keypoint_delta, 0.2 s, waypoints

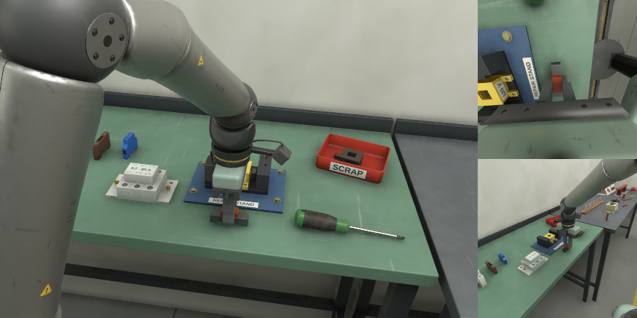R 2 512 614, 0 100 0, -14 0 -99, 18. Camera 535, 2 54 84, 100 -4 0

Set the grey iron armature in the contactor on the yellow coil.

R503468519498500483503500518
